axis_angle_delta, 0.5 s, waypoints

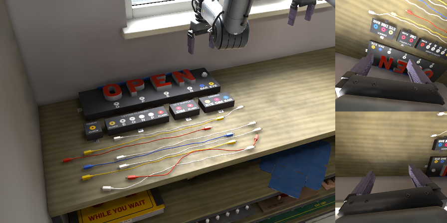R 369 -389 308, 0 0 -100, 0 100 0, 94. L 458 70 249, 0 0 -100, 0 100 0, 94. Base. Camera -567 809 897, 69 -38 -62, -49 -87 0

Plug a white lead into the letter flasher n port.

right position: 0.0 0.0 0.0; rotation: -0.61 0.79 0.06 0.1
left position: 0.0 0.0 0.0; rotation: -0.90 -0.41 0.14 0.1
base: 0.4 1.6 -8.1
